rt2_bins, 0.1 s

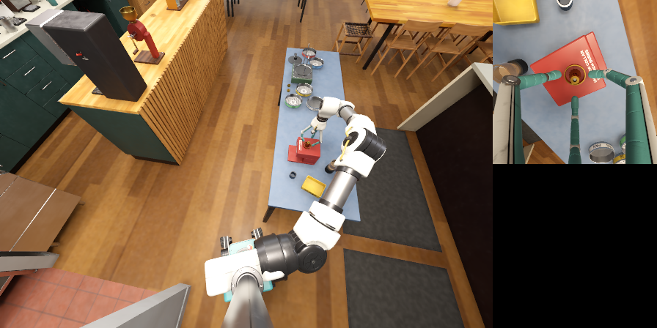R 598 -555 188, -1 0 -100, 98 18 -1, 59, tips 0 -36 199, 31 18 199, -31 18 199. Base. Camera 59 -24 1087, 46 -10 -89, -21 -98 0

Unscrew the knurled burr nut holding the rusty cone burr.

0 128 128 127 128 128 127 200 128 131 128 126 127 128 130 127 128 128 128 128
